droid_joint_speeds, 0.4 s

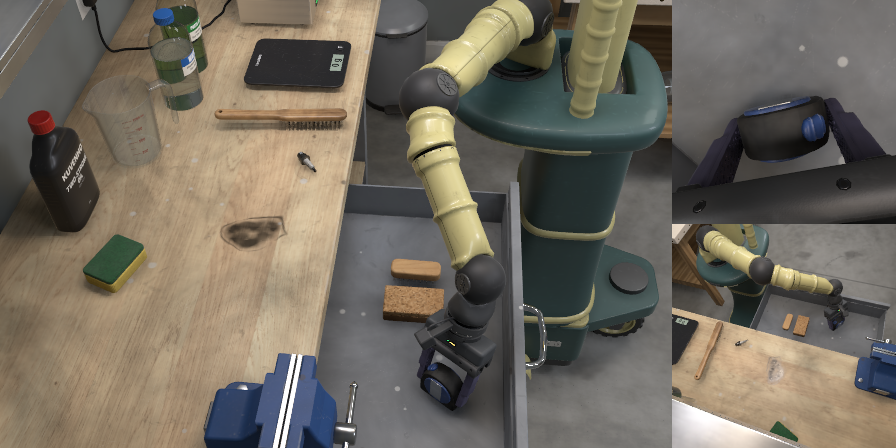R joints -60 78 53 68 96 -54 74, 176 678 759, 20 28 -94, 81 -58 0, 72. Torso joints 630. Camera 204 1360 1895, 13 -67 -74, -99 -13 -5

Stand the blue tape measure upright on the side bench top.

[0.15, -0.33, 0.14, 0.23, 0.17, -0.17, -0.06, 0.44, 0.000]
